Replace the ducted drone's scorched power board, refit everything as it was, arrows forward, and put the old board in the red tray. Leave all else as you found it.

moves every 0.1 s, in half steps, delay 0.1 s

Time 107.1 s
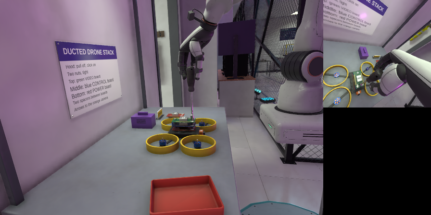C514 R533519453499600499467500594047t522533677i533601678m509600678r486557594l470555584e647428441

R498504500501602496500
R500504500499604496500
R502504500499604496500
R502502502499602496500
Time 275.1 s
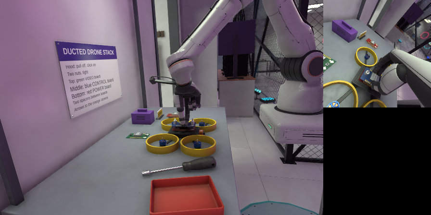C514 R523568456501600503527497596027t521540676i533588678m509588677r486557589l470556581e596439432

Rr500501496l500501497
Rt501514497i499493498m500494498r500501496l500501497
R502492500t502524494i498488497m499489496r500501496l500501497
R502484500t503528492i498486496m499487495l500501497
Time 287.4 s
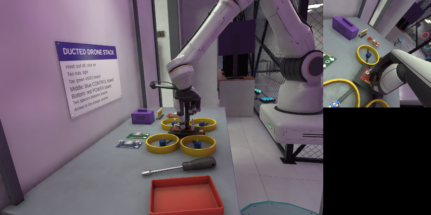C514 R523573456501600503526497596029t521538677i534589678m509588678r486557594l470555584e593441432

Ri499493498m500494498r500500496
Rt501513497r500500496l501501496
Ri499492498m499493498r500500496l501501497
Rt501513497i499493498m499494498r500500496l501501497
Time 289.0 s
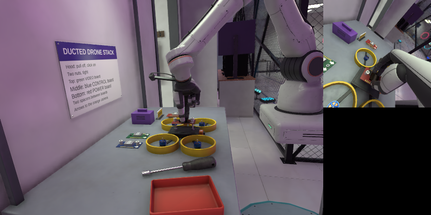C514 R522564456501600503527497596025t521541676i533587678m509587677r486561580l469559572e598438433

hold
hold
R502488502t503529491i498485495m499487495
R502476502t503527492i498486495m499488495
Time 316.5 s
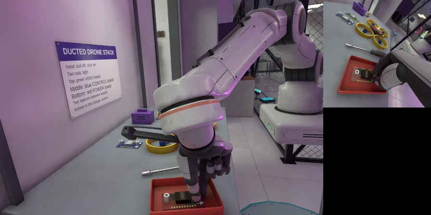C514 R517578350501600504535496593003t521555676i533580678m509578678r486559581l469559574e581482383

R504416503r500502499
R504408511
R507424542500504500500
R513446574500506500500
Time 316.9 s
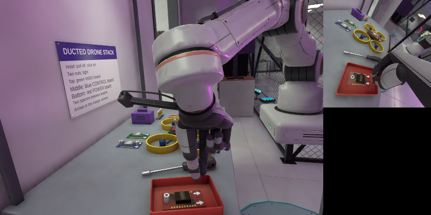C514 R517562350501600503535497593003t521555676i533580678m509578678r486560580l469559572e583476385

R517474595500508498500
R519490604502508498500
R520498608502508498500
R520498608502510500500
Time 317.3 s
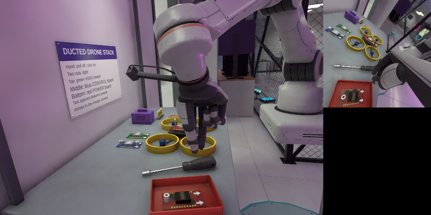C514 R521555371501600502540497591003t521555676i533580678m509578678r486560580l469559572e588456399

R520498608502510498500
R520498608502508498500
R517498606502508498500
R518500608502510498500
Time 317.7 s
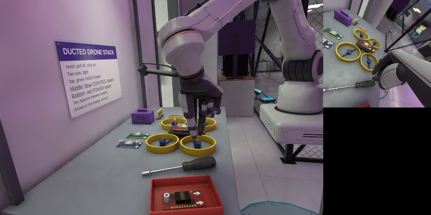C514 R524555391501600502545498589003t521555676i533580678m509578678r486560580l469559572e592448408

R518500608502510498500
R519498606502508500500
R519498604504508501500
R520498608504508499500
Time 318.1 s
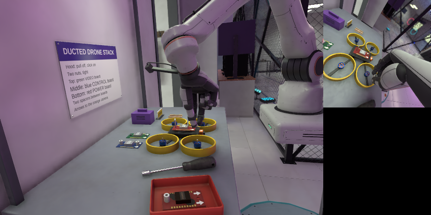C514 R529555417501600502552498586003t521555676i533580678m509578678r486560580l469559572e598440422

R520498608502508498500
R519500604502508500500t500508498r500501499
R518504600502508500500
R515506587502508498500
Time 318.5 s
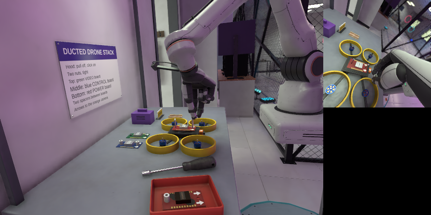C514 R533555439501600502557498582003t521554677i533580678m509578678r486561580l469559572e602437430

R509514557
R505520526
R502514509
R502504502
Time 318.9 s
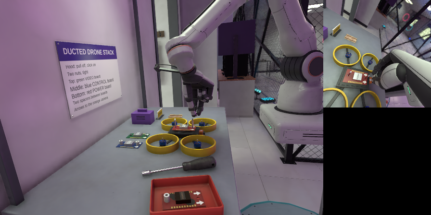C514 R535559449502600502559497581003t521554677i533580678m509578678r486561579l469559572e601437433

hold
hold
R499500506
R494502511
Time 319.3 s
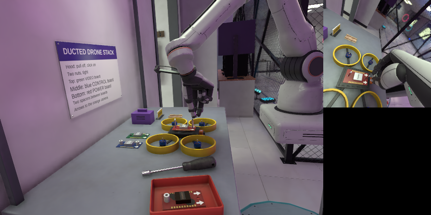C514 R535559450502600503559497581003t521554677i533580678m509578678r486561579l469559572e601437432

R489502512
R490502510
R492502507
R497504504
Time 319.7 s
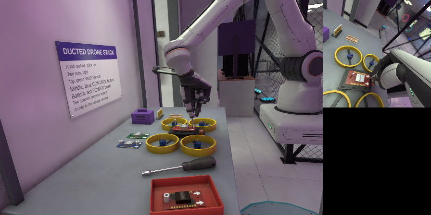C514 R532560452503600502559496581003t521554677i533580678m509578678r486561579l469559572e598438433

R502504502
R502504502
R502506502
R502506500
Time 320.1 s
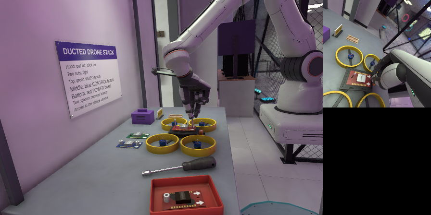C514 R532561452502600503559496581003t521554677i533580678m509578678r486561579l469559572e598439433

R502504500
R502502500
hold
hold
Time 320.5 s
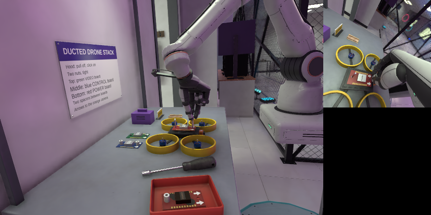C514 R532562452502600503559496581003t521554677i533580678m509578678r486561579l469559572e597439433

hold
R504506503
R504514503
R502524500
R502532500
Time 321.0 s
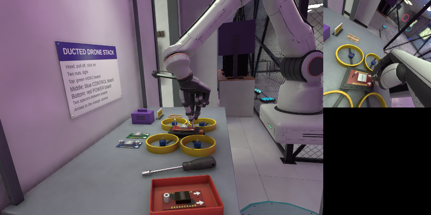C514 R532565452502600503559496581003t521554677i533580678m509578678r486561579l469559572e595440433

R502534500
R502532502
R502522502
R504512501
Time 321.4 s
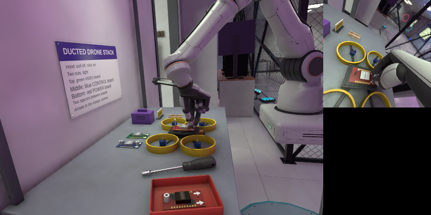C514 R532572452503600503559496581003t521554677i533580678m509578678r486561579l469559572e592442432

R502504500
hold
hold
Rt500506498i500497499m500496499
Rt500502500i500499500m500499500
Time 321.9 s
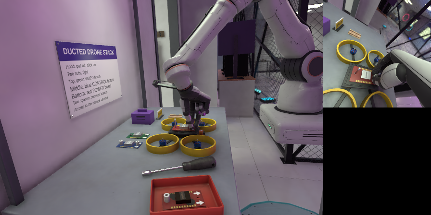C514 R532573452502600503559497581003t521555677i533580678m509578678r486561579l469559572e591442432

Rt500499500i500501500m500501500
Rt500499500i500502500
Rt500498500i500502500m500502500
Rt500497500i500503500m500503500
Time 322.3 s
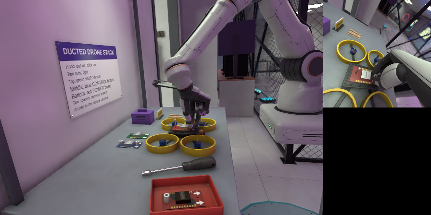C514 R532573452502600502559497581006t521553677i534582678m509579678r486561579l469559572e591442432

Rt500493500i500505500m500507500r500499502l500499502
Rt500491500i500507500m500508499
Rt500492500i500507500m500505500r500497508l500499506
Rt500494500i500506500m500501500r500498506l502496506
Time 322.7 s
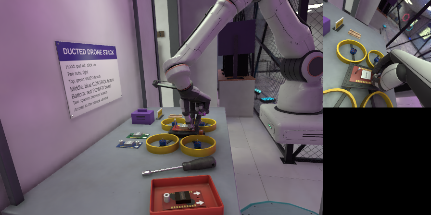C514 R532573452502600502559497581019t521547677i534587678m509587678r486560581l469558574e591442432

Rl501498508
Rt500499500i500501500r500499508l501499507
Rt501502500m500499499
Rt501507499i500498500m500497499r500500503l501500500
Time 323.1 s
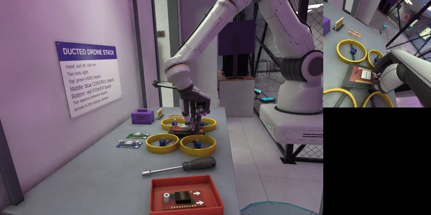C514 R532573452502600502559497581024t521544676i534591678m509587678r486557591l470556583e591442432

Rt501510498i499496499m500496498r500500496l501500496
R504496501
R504484501t500505499r500500496l501501496
R502470502i500499500r500500496l501501497
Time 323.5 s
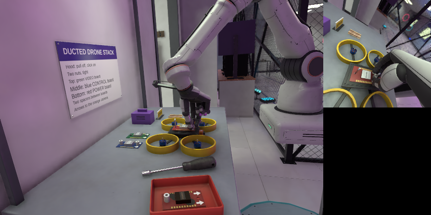C514 R532573452503600502559497581011t522553675i533587677m509583676r486557589l470556580e592442432

R502448502r499501496l501501497
R502432500t500499500m500500501r499501496l500501497
R500426492500498500500t500501500i500499500m500499500r499501496l500501497
R497436477502494500500t500501500r500501496l500501497
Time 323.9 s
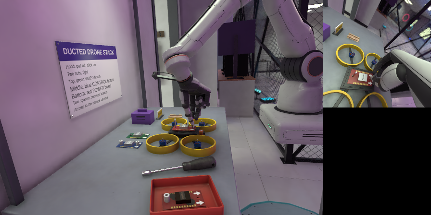C514 R532561452502600502559497581010t522553675i533587677m509583677r486558584l470558576e599438433

R488462442502484500500t499494502i501502501m500503501r500499510l500498509
R478488412500476500500i501499501l501498510
R473504396500472500500r500500510
R475506395500472500500r500501502l500500502
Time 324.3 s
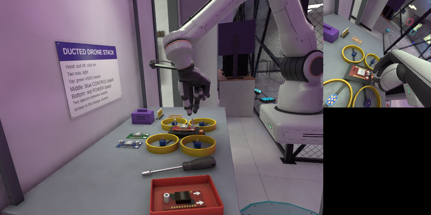C514 R528554438501600503547496588016t521549676i534587678m509585677r486556593l470556584e600438427

R475504393498470500500
R473502394498470500500
R473504394498470502500
R473504394498470502500r500500501
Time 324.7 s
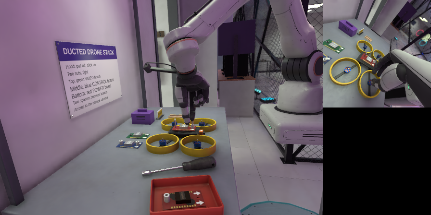C514 R521555415501600505527495596017t521548677i534585678m509585678r486557593l469556584e596442417

R475504395498470502500
R475504395498470502500
R473504394498470502500
R471502394498470502500
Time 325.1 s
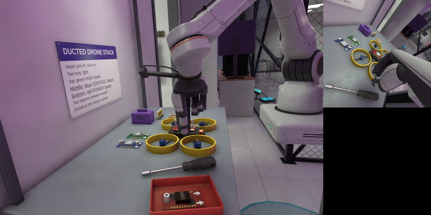C514 R516556395501600505508495600017t521548677i534585678m509586678r486557594l469556584e594447409

R473504394496470501500
R473504396496470501500
R473504394498468502500
R475510397498470502500
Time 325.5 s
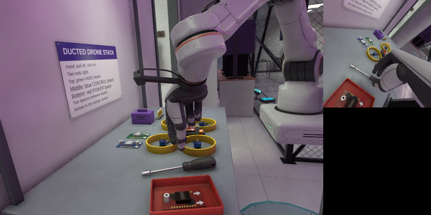C514 R508557369500600504483496599017t521548677i534585678m509586678r486557594l469556584e591457395

R479532416498476502500
R484552441498482502500
R490550469
R498534489495496503500
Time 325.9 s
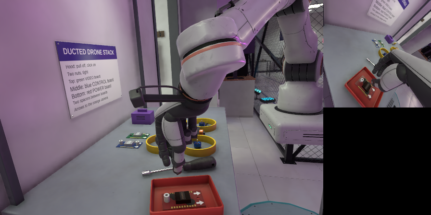C514 R503565352500600505468495595017t521548677i534585678m509586678r486557594l469556584e588467387

R500518500
R502504502
hold
hold
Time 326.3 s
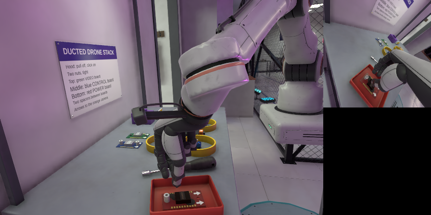C514 R503568352499600503467496594017t521548677i534585678m509586678r486557594l469556584e588467387

R496508499
R488518498
R482532496
R480540496
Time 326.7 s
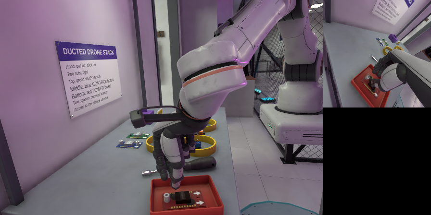C514 R501571351499600503467496594017t521548677i534585678m509586678r486557594l469556584e586470386

R486540499
R496532501
R502524502
R502516500
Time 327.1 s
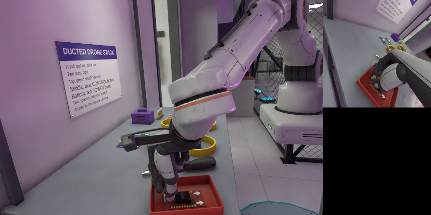C514 R498580350499600503467496594017t521548677i534585678m509586678r486557594l469556584e583476384

R502506500
hold
hold
Rt501503500i500498500m500498500
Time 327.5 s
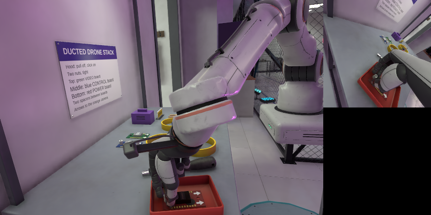C514 R498581350499600503467497594017t521548677i534585678m509586678r486557594l469556584e583476384

Rt500505500i500495500m500496500
Rm500495500
Rt500505500i500495500m500495500
Rt500505500i500495500m500495500
Rt501500500i500495500m500495500
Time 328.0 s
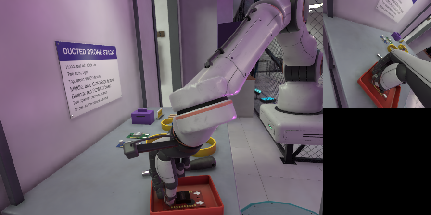C514 R498581350499600503467497594006t521553677i534580678m509580678r486557594l469556584e583476384

R502500502t500502499i499499499m500499499
Rt501507498i499499499m500499499r500500498l501500499
Rt501512496i499498498m499498498r500500496l501501496
Rr500500496
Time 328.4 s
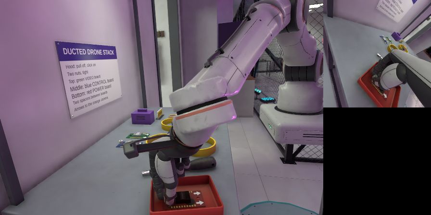C514 R498581350499600503467497594005t521553677i534579678m509579678r486557593l470556584e583476384

Rt500509497i499495498m499496498r500500496l501501496
Rt500507498r500500496l501501497
Rr500500496l501501497
Ri499495499r500501496l500501497
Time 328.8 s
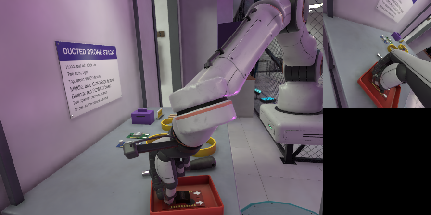C514 R498581350499600503467497594003t521555676i534579678m508579678r486557588l470557579e583476384

Rr500501496l500500497
R502496500r499501496l500500497
R502486500r499501496l500501497
R502474500
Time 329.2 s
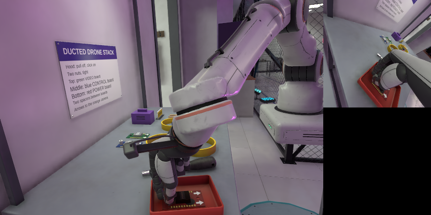C514 R498581350499600503467497594003t521554676i534579678m508579677r486558583l470558575e583476384

R502450502r500502498l500501498
R502430502
R503410507
R505404517r499502499
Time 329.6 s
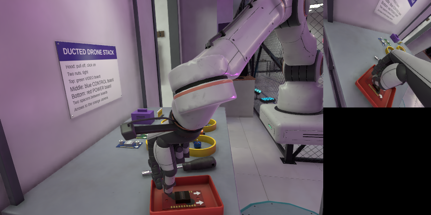C514 R498569350498600503467497594003t521554676i534578678m508579677r486560580l469559573e586469387

R510426551500504498500
R515456585502506498500
R517482604502508500500
R520494610500508500500
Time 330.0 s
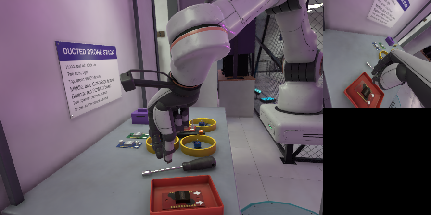C514 R500555363499600503470497595003t521554676i534578678m508579677r485561580l469559573e590456397

R521500615500508498500
R519498612502508498500
R519498612502510500500
R518498610502510500500
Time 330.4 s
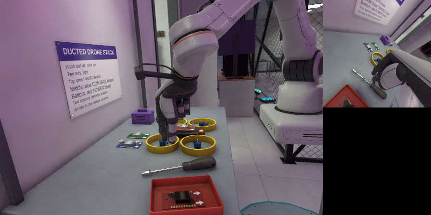C514 R505555387499600502475497597003t521554676i534578678m508579677r485561580l469559573e595446409

R519498612502510498500
R519498612502508498500
R519498612502508500500
R520498610504508501500
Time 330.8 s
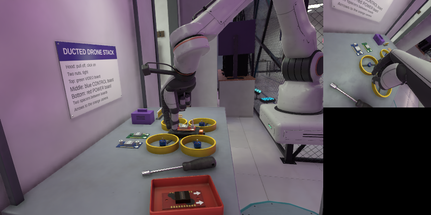C514 R509555411500600502481498598003t521554676i534578678m508579677r485561580l469559573e600439420

R520498610504510501500
R518498610502510500500
R518498612502508500500
R519498612502508500500
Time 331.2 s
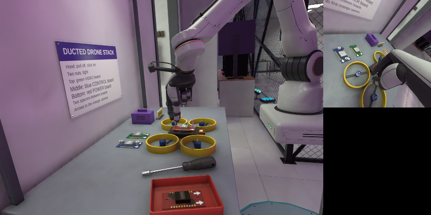C514 R513555435499600502488498599003t521554676i534578678m508579677r485561580l469559573e605435429

R517500604502508500500
R515506593504508499500
R512514562
R506520530
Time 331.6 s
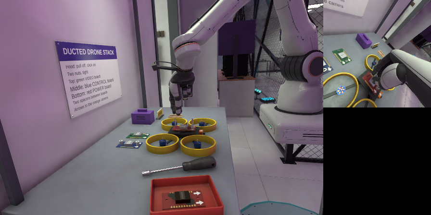C514 R517556456500600503493497600003t521554676i534578678m508579677r485561580l469559573e607434434

R502514509
hold
hold
hold
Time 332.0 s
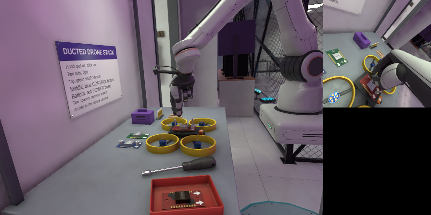C514 R517559458500600504493496600003t521554676i534578678m508579677r485561580l469559573e606434434

R494500499497500504500
R488502498495500505500
R486502497
R486502499
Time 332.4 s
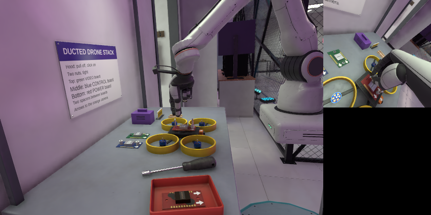C514 R515559457498600502493498600003t521554676i534578678m508579677r485561580l469559573e605435434

R490502500t499508498i499495498
R496504501
R500504500
R502504500
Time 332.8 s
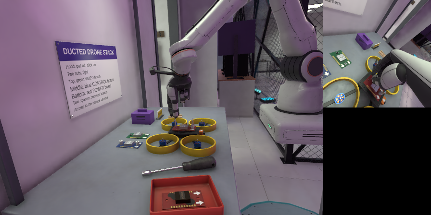C514 R513560457498600502493498600003t520554677i534577678m508579677r485561580l469559573e603436434

R504504501
R504504503
R502504502
R502504500
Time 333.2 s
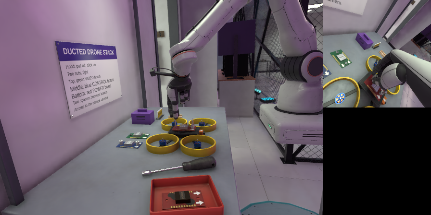C514 R513562457498600502493498600003t520554677i534577678m508579677r485561580l469559573e603436434

R502502500
hold
Rt502508498m501496499
hold
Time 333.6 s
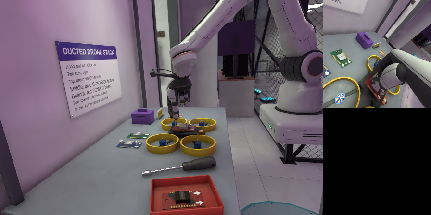C514 R513562457498600502493498600003t520554677i534577678m508579677r485561580l469559573e602436434

R502500500
R502506500
R502514502498500498500
R500524502
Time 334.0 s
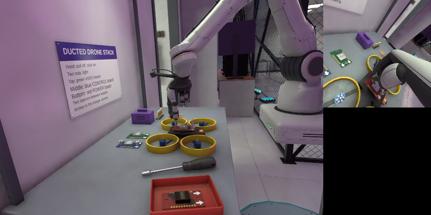C514 R513563457498600502493498600003t520554677i534578678m510579678r485561580l469559573e601437434

R500532502
R502534500
R502530500
R502522500
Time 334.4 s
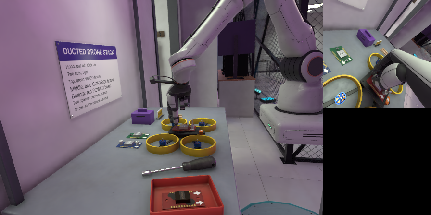C514 R513569457499600501493499600003t520554677i534578678m510579678r485561580l469559573e598438434

R502514500
hold
hold
hold
